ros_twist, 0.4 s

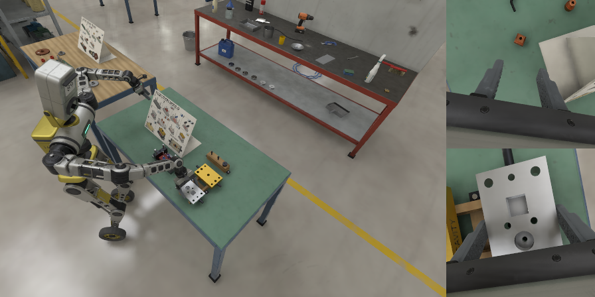R 657 -210 894, 35 -35 -87, -71 -70 0, 96. L 319 521 1010, 48 12 -87, 25 -97 0, 50. Base. Camera 736 -887 2108, 8 63 -77, 100 -5 7

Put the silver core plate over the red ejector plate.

right_twist: {linear: {x: -0.022, y: 0.018, z: 0.128}, angular: {x: -0.01, y: 0.00, z: 0.00}}
right_gripper: {position: 0.083}
left_twist: {linear: {x: 0.000, y: 0.000, z: 0.000}, angular: {x: 0.00, y: 0.00, z: 0.00}}
left_gripper: {position: 0.050}
cmd_vel: {linear: {x: 0.000, y: 0.000}, angular: {z: 0.000}}
